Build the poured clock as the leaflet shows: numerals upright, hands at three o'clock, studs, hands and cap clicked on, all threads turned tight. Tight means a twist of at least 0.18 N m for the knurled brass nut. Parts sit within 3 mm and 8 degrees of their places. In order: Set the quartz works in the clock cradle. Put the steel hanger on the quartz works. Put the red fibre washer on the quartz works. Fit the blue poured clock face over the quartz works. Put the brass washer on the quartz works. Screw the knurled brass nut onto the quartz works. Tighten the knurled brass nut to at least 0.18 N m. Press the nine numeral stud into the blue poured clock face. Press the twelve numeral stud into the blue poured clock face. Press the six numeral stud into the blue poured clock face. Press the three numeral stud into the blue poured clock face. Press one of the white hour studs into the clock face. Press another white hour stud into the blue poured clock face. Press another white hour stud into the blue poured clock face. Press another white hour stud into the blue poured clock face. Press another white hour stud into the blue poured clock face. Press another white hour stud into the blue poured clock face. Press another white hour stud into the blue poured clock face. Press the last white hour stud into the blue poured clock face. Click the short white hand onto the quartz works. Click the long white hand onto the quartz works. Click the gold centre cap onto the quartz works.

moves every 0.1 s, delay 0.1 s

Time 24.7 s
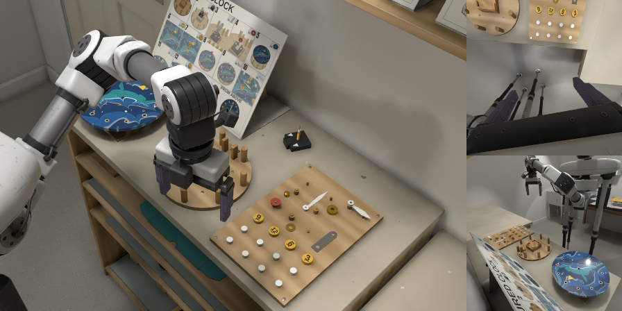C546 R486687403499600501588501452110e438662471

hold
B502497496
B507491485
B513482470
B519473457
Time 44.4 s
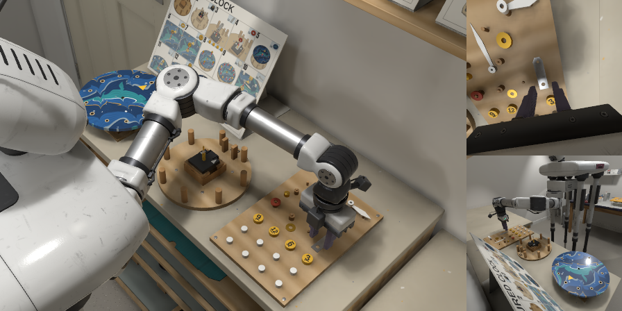C546 R551749430500600500567500426031e475685477

R500504501
R499506501501500500500
R499506501
R499505500
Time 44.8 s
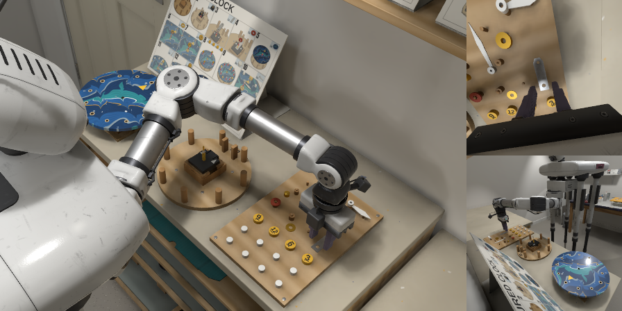C546 R551751430500600501567501426031e475686477

R499505500500501501500
R500506501
R500506501
R500506500
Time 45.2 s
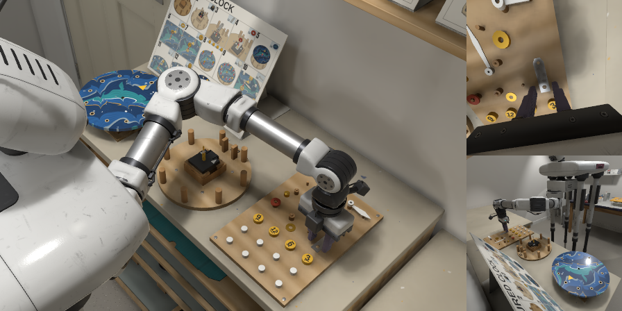C546 R551754430499600501566501425031e475687477

R500506500
R500506500
R500506500
R500500500
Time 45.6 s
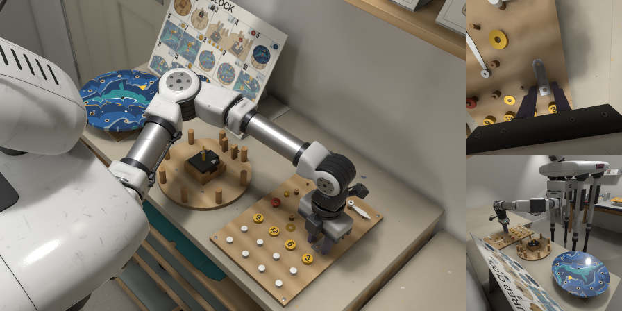C546 R551755430499600501566501425031e475688477

hold
hold
hold
hold
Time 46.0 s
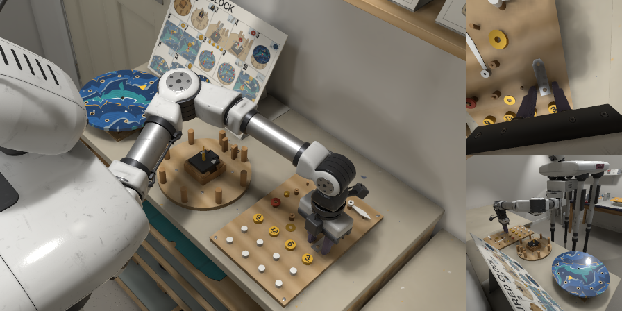C546 R551755430499600501566501425031e475688477

hold
R500500500500500500478
hold
hold
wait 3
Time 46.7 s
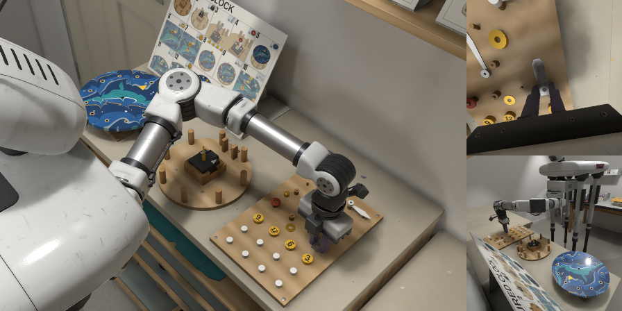C546 R551755430499600501566501425019e475688477

R500499500
R500490500
R498481502
R486479512
R472481524500499500500
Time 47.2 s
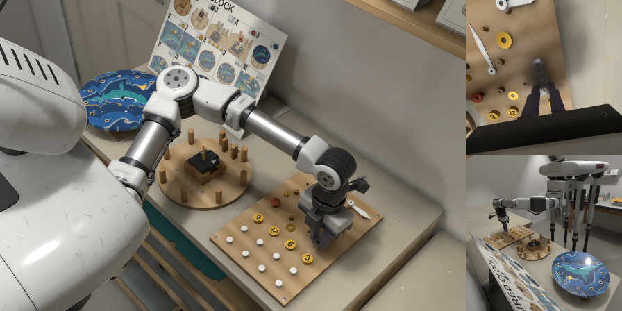C546 R549749432499600501566501425019e472685478

R462483532
R458483535
R456483537
R456483538500499501500
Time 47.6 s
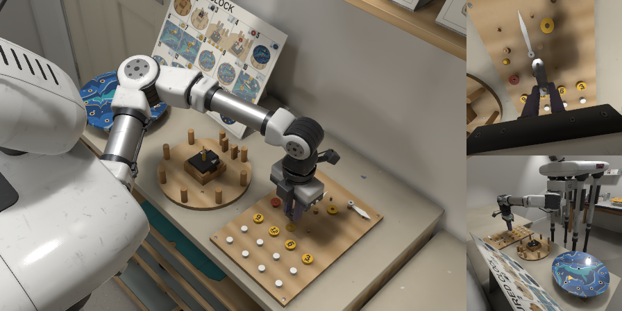C546 R531741447500600500567500426019e448682481

R456484538
R456484537
R456483537
R456484538
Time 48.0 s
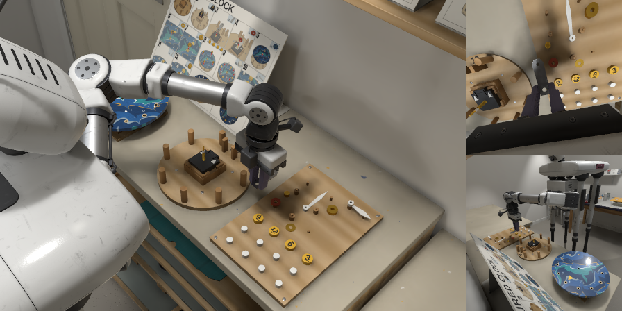C546 R512734463499600500567501426019e425682480

R456486538500499501500
R456488538
R457493536
R461498533501499500500
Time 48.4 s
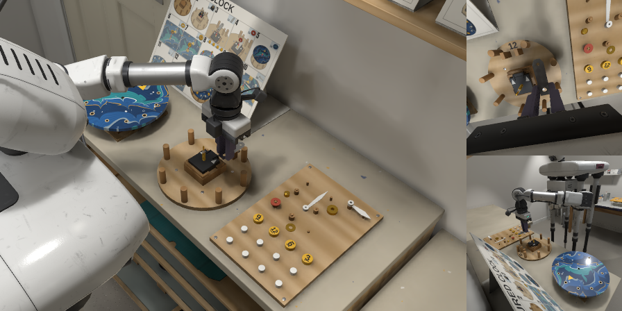C546 R494729479499600500568501427019e405685474

R473503523
R485506514
R494505506
hold
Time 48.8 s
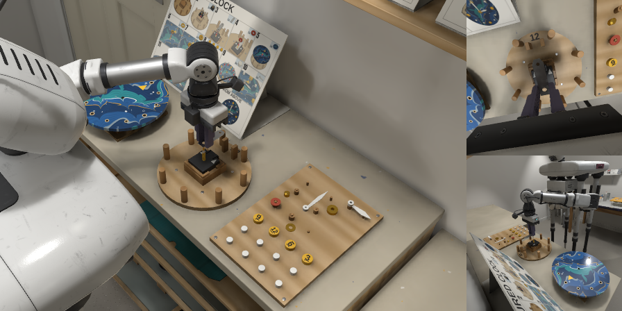C546 R486731486499600500569501427019e399688471

hold
hold
R500502500499500500500
R500504500
R500505500499499501500
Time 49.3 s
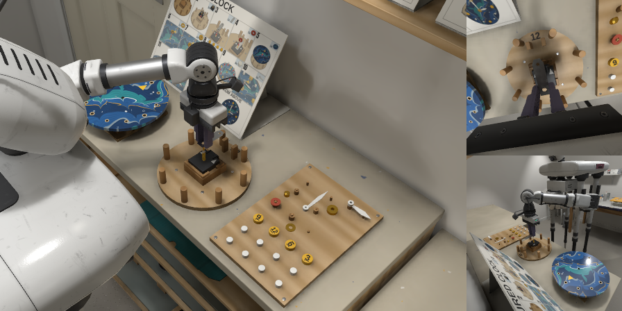C546 R486732486499600500569500427019e399688471

R501505500e500498500
R501506500500500500500
R500506500
R499506500
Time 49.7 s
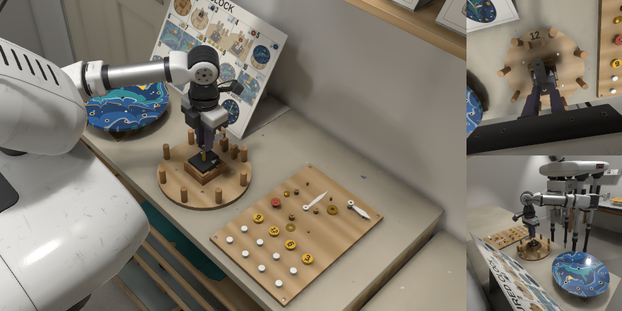C546 R486734486498600499569501428019e399689471

R500506500
R500506500
R500505500
R500505500
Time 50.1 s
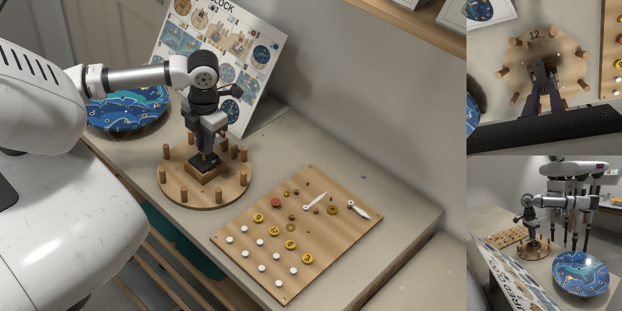C546 R486737486498600499569501428019e398690471

R500506500
R500506500
R500506500
R500506500
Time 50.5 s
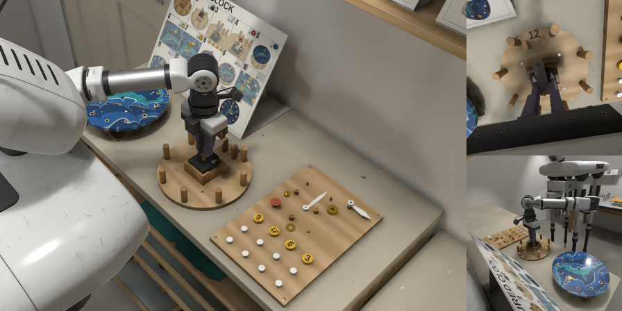C546 R486739486498600499569501428019e398691471

R500506500
R500505500
R500505499
R500506500
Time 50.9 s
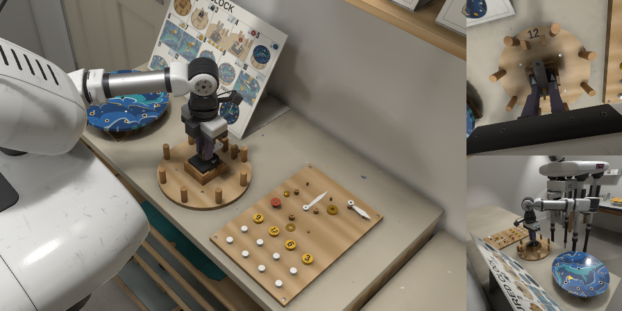C546 R486742485499600499569500428019e398692471

R499506500
R500506500
R500505500
R500505500
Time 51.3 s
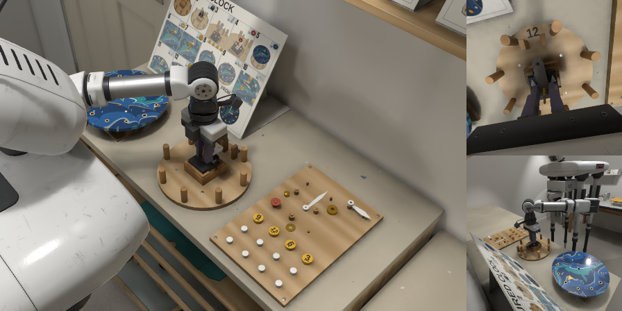C546 R486744486498600499569501428019e398693472

R500506500
R500506500
R500500500
hold
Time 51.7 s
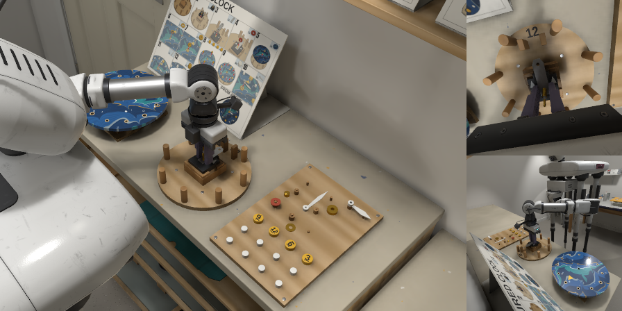C546 R485745485499600499569500428019e398694471

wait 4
R500500500500500500511
hold
hold
hold
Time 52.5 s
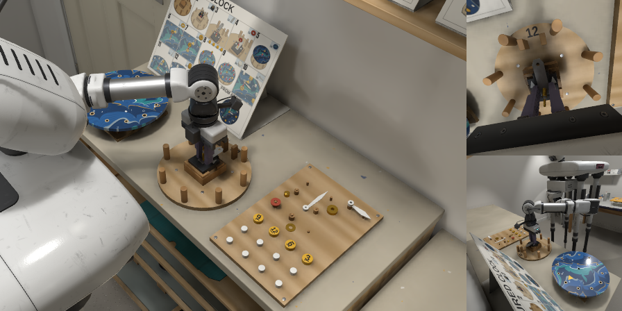C546 R485745485498600499569500428024e398694472

hold
R500492500
R500482500500500500505
R502468499
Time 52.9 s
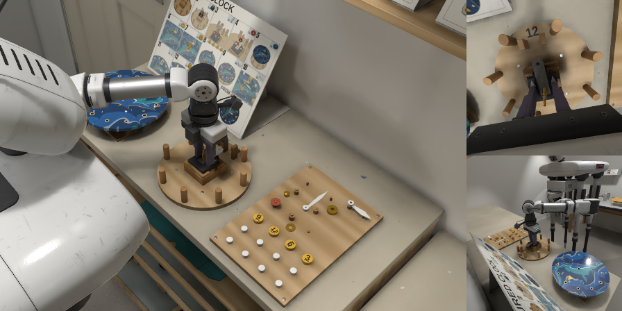C546 R486743486499600499569500428035e398692471

R504457497
R518464489
R535482478
R546503471500500500500
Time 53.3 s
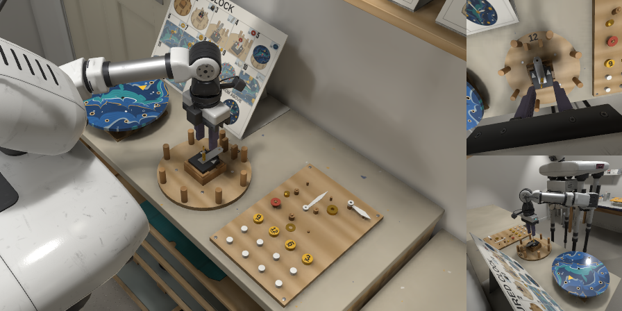C546 R491728482499600499569501428035e406684474

R549517469
R549523468500500499500
R549524468
R547525470
